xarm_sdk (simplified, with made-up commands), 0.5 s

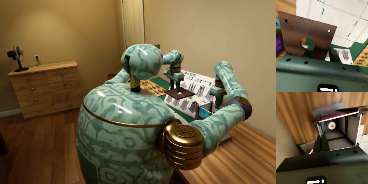R 611 -56 188, -1 1 -100, -98 19 1, 4. L 541 204 230, -1 0 -100, 19 98 0, 45. Base. Camera -239 -497 660, 53 76 -39, 80 -59 -6
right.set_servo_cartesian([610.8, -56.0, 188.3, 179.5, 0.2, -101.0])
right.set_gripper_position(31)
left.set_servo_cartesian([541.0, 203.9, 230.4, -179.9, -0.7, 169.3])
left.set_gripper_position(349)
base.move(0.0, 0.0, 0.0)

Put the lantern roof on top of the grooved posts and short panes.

right.set_servo_cartesian([611.0, -55.6, 203.8, 179.4, 0.2, -101.0])
right.set_gripper_position(300)
left.set_servo_cartesian([541.0, 203.8, 230.7, -179.8, -0.7, 169.3])
left.set_gripper_position(271)
